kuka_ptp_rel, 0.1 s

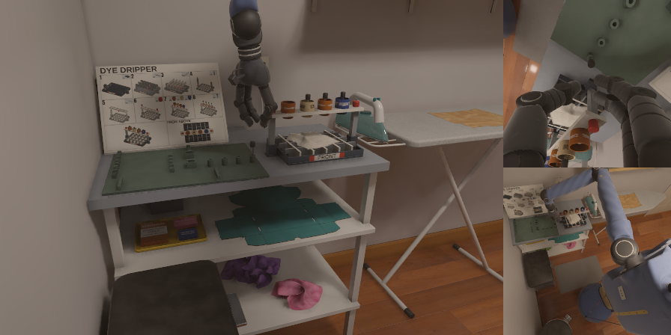R joints 67 107 -99 96 -68 -5 147, 243 -930 142, -17 -10 -98, 40 -92 2, 19, tips 0 -21 176, 15 20 178, -15 20 178. Torso joints 927. Base. Camera 619 -34 402, -34 -86 -39, -93 37 0

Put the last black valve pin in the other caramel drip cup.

PTP_REL {A1 -0.36, A2 -0.91, A3 -0.71, A4 -0.63, A5 1.06, A6 0.03, A7 0.29}
GRIP(19.5)
